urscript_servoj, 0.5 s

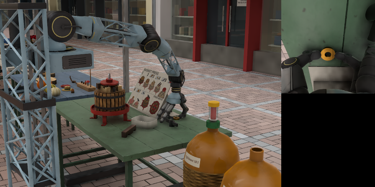R joints 3 95 39 45 -53 53 -139, 899 161 3, 0 -1 -100, -98 18 0, 38, tips 0 -33 157, 30 121 160, 0 29 159, -30 121 160. Torso joints 701. Camera -624 -1579 707, 57 79 -23, 81 -58 -1
servoj([0.0587, 1.6667, 0.6830, 0.7777, -0.9205, 0.9203, -2.4266])
rq_move(191)
set_thumb([0.000, -0.033, 0.157])
set_index([0.030, 0.121, 0.160])
set_middle([0.000, 0.029, 0.159])
set_ring([-0.030, 0.121, 0.160])
set_torso([0.701])

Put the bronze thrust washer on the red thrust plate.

servoj([0.0570, 1.6722, 0.6843, 0.7699, -0.9190, 0.9246, -2.4308])
rq_move(217)
set_thumb([0.000, -0.026, 0.155])
set_index([0.030, 0.108, 0.169])
set_middle([0.000, 0.020, 0.156])
set_ring([-0.030, 0.109, 0.169])
